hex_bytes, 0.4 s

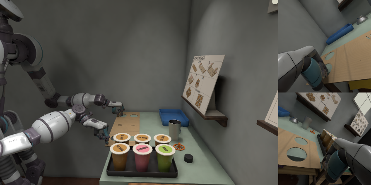R -191 504 866, 34 93 -15, 84 -37 -39, 0, tips 30 54 100, 26 60 154, 8 54 93. L -153 519 1384, 34 91 23, -85 40 -34, 0, tips 30 -54 100, 26 -59 153, 8 -55 93. Base. Camera 1335, 0 22 98, 100 -2 0

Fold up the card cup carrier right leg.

7957BF91E800800800FFF8008008008008008008008008008A5831845800800800FFF800800800800814802800800800801801803
